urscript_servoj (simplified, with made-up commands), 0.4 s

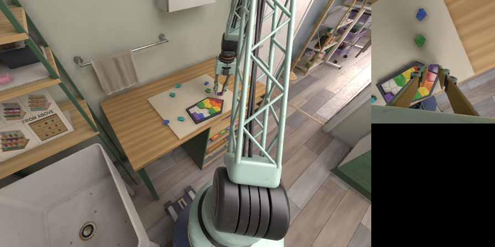R joints 44 46 104 0 30 -7, 585 -546 86, 0 -1 -100, -61 -80 0, 35. Torso joints 160. Base. Camera 41 164 784, 50 -38 -77, -60 -80 0
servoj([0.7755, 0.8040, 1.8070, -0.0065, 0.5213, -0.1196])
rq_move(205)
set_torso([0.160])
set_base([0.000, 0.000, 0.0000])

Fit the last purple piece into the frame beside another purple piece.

servoj([0.7265, 0.7757, 1.8841, 0.0065, 0.4831, 0.5287])
rq_move(224)
set_base([0.000, 0.000, -0.0001])
